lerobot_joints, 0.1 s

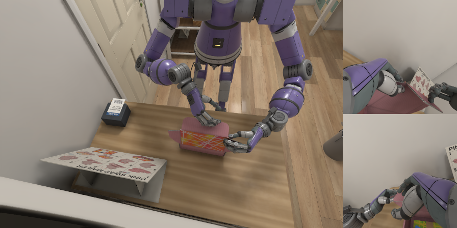R joints 50 33 -41 125 38 -55 81, 463 37 251, 1 84 -54, 100 -1 0, 46, tips 15 18 124, 21 78 125, 4 79 125, -13 76 121. L joints 37 38 -29 92 124 -25 3, 533 88 185, 7 -99 -9, -100 -7 0, 0, tips 15 -41 124, 21 -53 125, 4 -54 125, -12 -55 122. Torso joints 479. Base. Camera 830 -5 828, -50 -20 -84, -23 97 -10
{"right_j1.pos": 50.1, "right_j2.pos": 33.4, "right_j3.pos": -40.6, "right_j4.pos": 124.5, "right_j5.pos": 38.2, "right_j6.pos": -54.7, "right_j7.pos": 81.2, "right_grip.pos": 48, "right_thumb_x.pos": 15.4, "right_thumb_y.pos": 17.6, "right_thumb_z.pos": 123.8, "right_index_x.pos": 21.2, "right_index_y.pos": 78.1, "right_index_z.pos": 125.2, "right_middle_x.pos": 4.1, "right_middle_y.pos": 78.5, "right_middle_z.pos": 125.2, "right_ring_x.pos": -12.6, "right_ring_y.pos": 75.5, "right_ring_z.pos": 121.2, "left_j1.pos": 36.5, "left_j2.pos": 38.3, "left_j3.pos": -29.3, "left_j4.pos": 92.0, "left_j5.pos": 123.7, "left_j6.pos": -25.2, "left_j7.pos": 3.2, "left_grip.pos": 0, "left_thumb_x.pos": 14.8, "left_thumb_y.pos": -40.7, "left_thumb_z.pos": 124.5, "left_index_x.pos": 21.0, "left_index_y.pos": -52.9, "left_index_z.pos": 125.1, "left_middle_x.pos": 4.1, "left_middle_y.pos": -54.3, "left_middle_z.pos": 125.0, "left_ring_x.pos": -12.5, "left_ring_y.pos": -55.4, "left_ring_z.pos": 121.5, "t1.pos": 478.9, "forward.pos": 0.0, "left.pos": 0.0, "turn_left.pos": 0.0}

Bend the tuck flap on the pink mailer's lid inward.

{"right_j1.pos": 49.9, "right_j2.pos": 43.9, "right_j3.pos": -37.7, "right_j4.pos": 123.7, "right_j5.pos": 49.6, "right_j6.pos": -47.6, "right_j7.pos": 76.5, "right_grip.pos": 3, "right_thumb_x.pos": 18.4, "right_thumb_y.pos": 50.6, "right_thumb_z.pos": 113.8, "right_index_x.pos": 20.2, "right_index_y.pos": 58.1, "right_index_z.pos": 121.2, "right_middle_x.pos": 4.1, "right_middle_y.pos": 67.5, "right_middle_z.pos": 122.2, "right_ring_x.pos": -12.5, "right_ring_y.pos": 74.0, "right_ring_z.pos": 121.1, "left_j1.pos": 36.7, "left_j2.pos": 38.6, "left_j3.pos": -29.6, "left_j4.pos": 92.3, "left_j5.pos": 123.6, "left_j6.pos": -24.8, "left_j7.pos": 3.8, "left_grip.pos": 0, "left_thumb_x.pos": 13.8, "left_thumb_y.pos": -38.7, "left_thumb_z.pos": 124.5, "left_index_x.pos": 19.0, "left_index_y.pos": -53.9, "left_index_z.pos": 125.1, "left_middle_x.pos": 4.3, "left_middle_y.pos": -55.1, "left_middle_z.pos": 125.0, "left_ring_x.pos": -13.5, "left_ring_y.pos": -57.4, "left_ring_z.pos": 121.5, "t1.pos": 478.3, "forward.pos": 0.0, "left.pos": 0.1, "turn_left.pos": 0.0}
